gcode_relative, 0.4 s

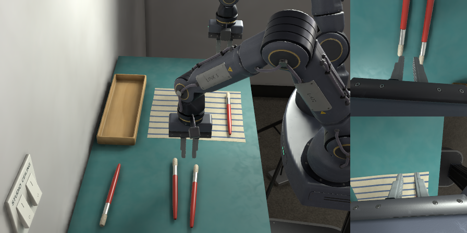R 384 -296 982, 0 0 -100, -100 -9 0, 22. L 443 159 929, 0 -1 -100, 99 13 0, 18. Base. Camera 350 1096 1783, 11 -78 -61, -99 -15 1

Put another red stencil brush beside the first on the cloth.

T2 G91 G1 X21.8 Y61.7 Z-9.4 A0.0 B0.3 C0.7 S17.6
